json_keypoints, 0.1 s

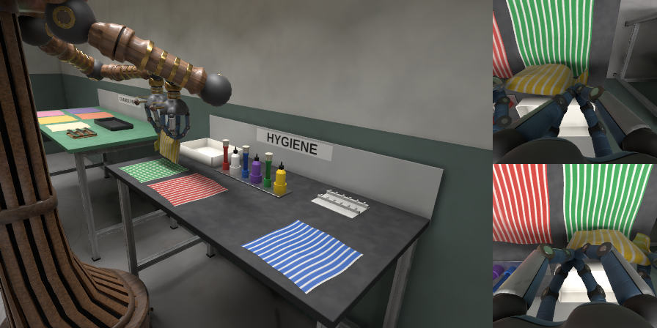R 528 -20 172, 0 0 -100, 71 70 0, 0, tips 0 -10 175, 12 -1 171, -1 3 171, -14 0 173. L 532 141 180, -1 0 -100, -70 71 0, 13, tips 0 11 182, 4 -2 181, 0 -21 181, -16 -1 181. Base. Camera -206 -1243 529, 66 67 -33, 72 -70 2
{"right": {"points": [528.0, -20.6, 291.9, 520.4, -27.4, 171.9, 534.7, -13.4, 171.9], "thumb": [0.0, -9.9, 174.8], "index": [11.5, -1.3, 171.3], "middle": [-1.0, 2.6, 170.8], "ring": [-13.6, 0.1, 172.8]}, "left": {"points": [532.6, 140.7, 300.0, 520.5, 152.3, 180.0, 543.3, 129.0, 179.9], "thumb": [0.0, 10.9, 182.1], "index": [3.8, -2.5, 181.1], "middle": [-0.2, -21.2, 181.2], "ring": [-15.5, -0.8, 180.7]}, "base": [0.0, 0.0, 0.000]}

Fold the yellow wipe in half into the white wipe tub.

{"right": {"points": [550.7, -20.2, 286.4, 543.6, -26.8, 166.4, 557.9, -12.8, 166.4], "thumb": [0.0, 10.2, 159.9], "index": [-12.5, 0.1, 153.6], "middle": [-0.1, -23.1, 149.5], "ring": [14.1, 0.3, 152.4]}, "left": {"points": [555.3, 141.5, 294.1, 548.2, 148.7, 174.1, 562.4, 134.1, 174.1], "thumb": [0.0, -3.3, 174.4], "index": [-10.7, -0.3, 173.3], "middle": [0.2, -2.9, 172.3], "ring": [-0.5, -0.5, 172.4]}}
